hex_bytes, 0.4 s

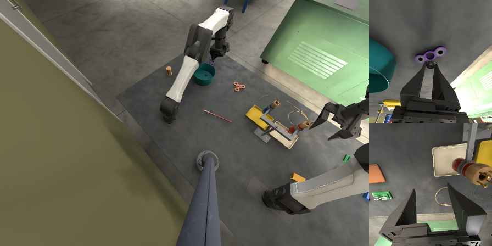R 586 500 172, -4 100 -6, -75 1 66, 75. L 195 579 732, 19 98 -7, 67 -8 74, 21. Camera 622, 0 92 40, 100 0 0

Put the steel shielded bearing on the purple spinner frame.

8008008008008008000008128038578147FD7FCDB2
